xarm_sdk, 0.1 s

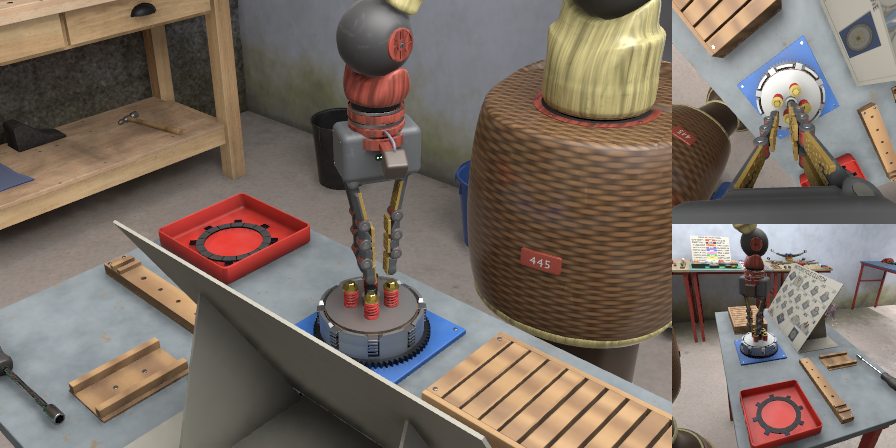R 454 -116 105, -1 0 -100, 75 -66 0, 16. Camera 1154 331 620, -71 -51 -49, -57 82 -3
arm.set_servo_cartesian([453.7, -115.9, 104.6, -179.7, 0.1, 48.9])
arm.set_gripper_position(104)

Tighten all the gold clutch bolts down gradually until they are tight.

arm.set_servo_cartesian([456.5, -102.0, 104.9, -179.7, 0.1, 78.9])
